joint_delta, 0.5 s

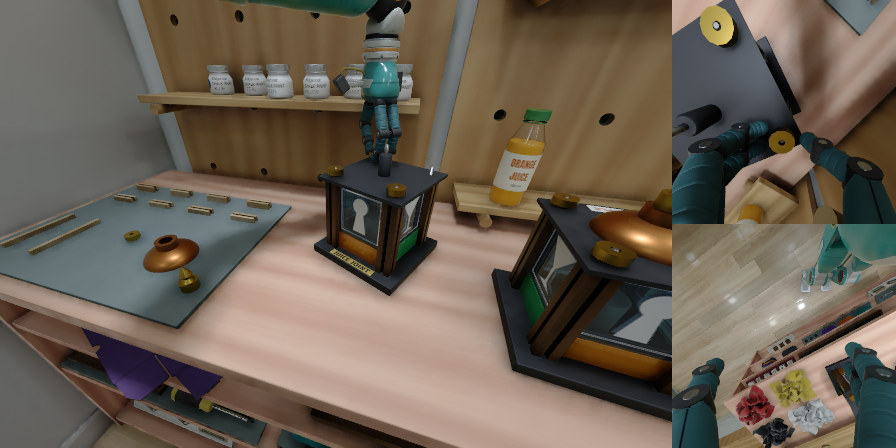R joints 109 108 -72 133 121 -97 -39, 269 -326 386, 0 0 -100, 0 100 0, 126, tips 0 -75 146, 12 74 147, -12 74 147. L joints 78 59 -65 63 -91 87 83, 574 357 182, 0 -2 -100, 46 89 -2, 34, tips 0 26 145, 12 -25 146, -12 -26 146. Torso joints 481. Base. Head 45 32. Camera 171 63 318, 60 60 -53, 71 -71 0

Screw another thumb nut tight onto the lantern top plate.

L501500501504499500568501t500501500i500499500m500501500 E499500
